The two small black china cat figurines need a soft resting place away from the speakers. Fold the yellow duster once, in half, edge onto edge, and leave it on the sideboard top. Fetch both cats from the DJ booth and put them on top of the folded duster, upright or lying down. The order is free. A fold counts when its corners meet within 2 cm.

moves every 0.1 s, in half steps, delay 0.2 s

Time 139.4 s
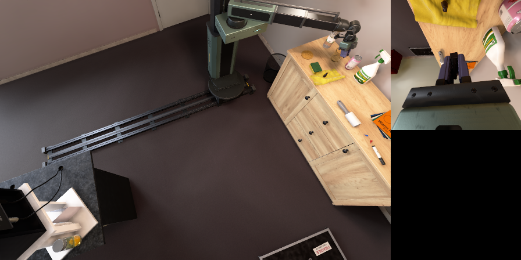C568 R749778504520592467584501554013e713733529

R519498503
R504500501
R500500500
hold
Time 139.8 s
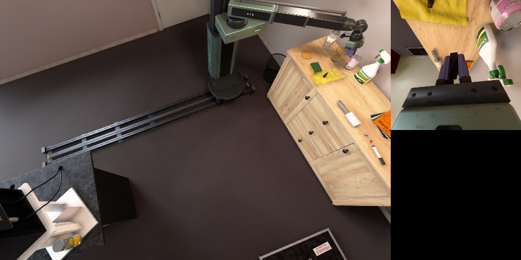C568 R757778506521592467584500554013e724733530

hold
R500506500
R500516500e500516500
R500526500e500526500
R500536500e500534498
R500546500e501540498
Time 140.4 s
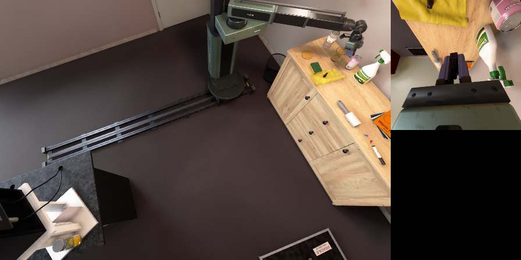C568 R757780506521592467584500554013e724735530

R500554500e503544495
R500556500e503542495
R500556500e501542498
R500554500e500542498
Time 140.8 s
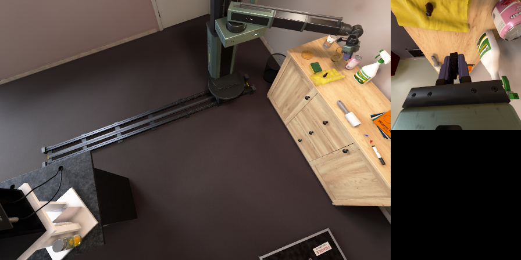C568 R757789506521592468584500554013e724744529

R500554500e500542498
R500554500e500542498
R500554500e500542500
R500552500e500542500
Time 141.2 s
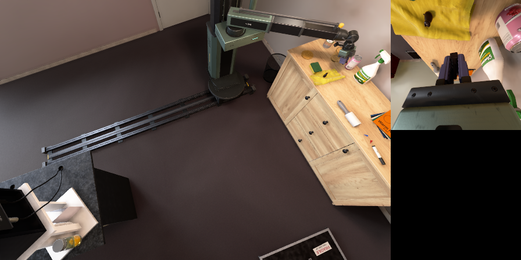C568 R757799506520593469584500554013e724754529

R500554500e500542498
R500554500e500542498
R500554500e500542498
R500554500e500542500
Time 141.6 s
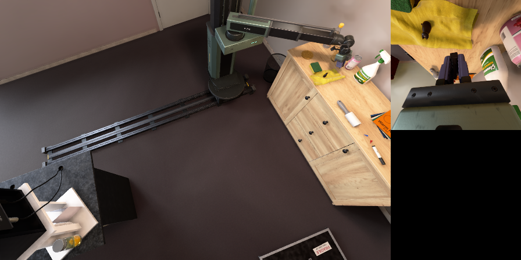C568 R757809506520593469584500554013e724764529

R500554500e500542500
R500554500e500542500
R498554500e500542500
R500548500e498542500
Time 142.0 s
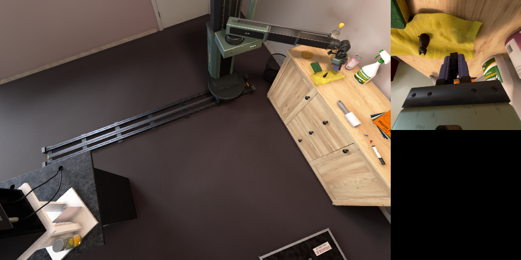C568 R758819505520593469584500554013e724774529

R500538500e497540503
R500524500e499526502
R500510500e500510500
hold
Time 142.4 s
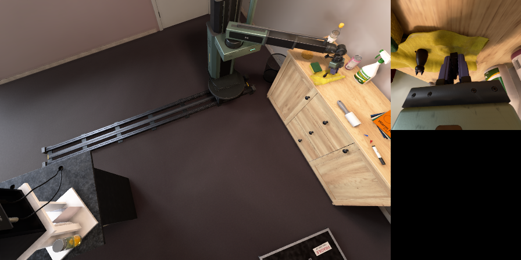C568 R757828505521592468584500554013e724783529

hold
R500498500500500500510
R500500500500500500522
hold
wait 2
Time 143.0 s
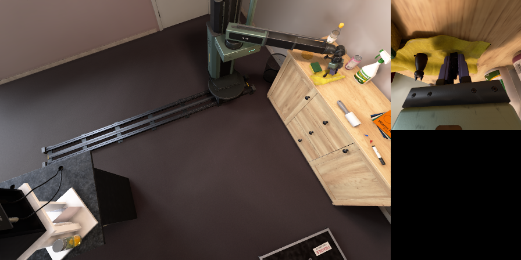C568 R757830505521592467584500554013e724785529

hold
hold
R500498500
R500490500e500490500
R500476500e500476500
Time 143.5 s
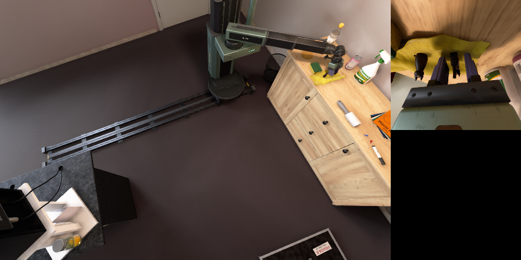C568 R757830505521592467584500554035e724785529

R500462500e500464500
R500450500e499458502
R500442500e495456505
R500446500e497458503
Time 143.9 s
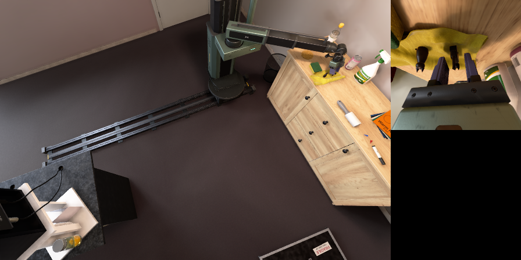C568 R757825505521592467584500554035e724780529

R500446500e498458500
R500446500e498458500
R500448500e500458500
R500458500e501458496
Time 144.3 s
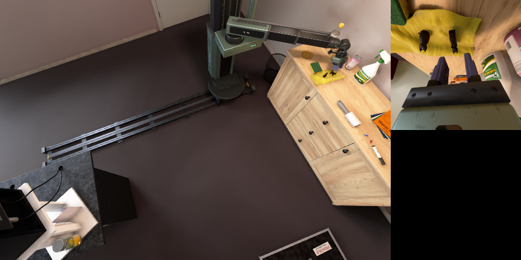C568 R757814505522592466584500554035e723770530

R500474500e503470495
hold
R500502500
hold
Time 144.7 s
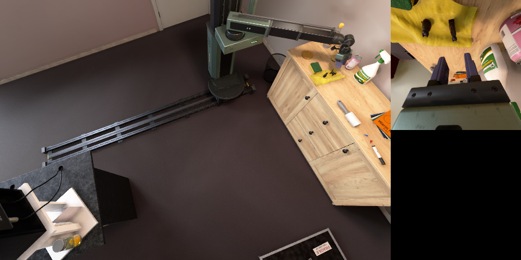C568 R757806506521592467584500554035e724761530

hold
hold
hold
hold
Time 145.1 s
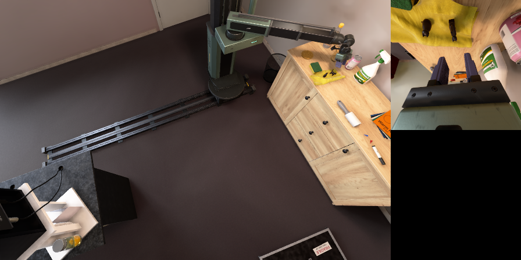C568 R757806506521592467584500554035e723761530

hold
hold
hold
hold
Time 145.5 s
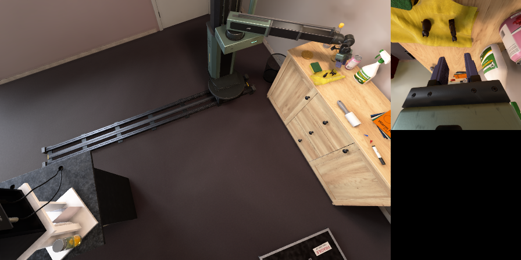C568 R757806506521592467584500554035e724761530

hold
hold
hold
hold
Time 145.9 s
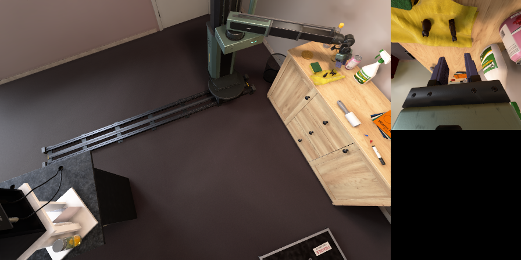C568 R757806506521592467584500554035e724761530

done
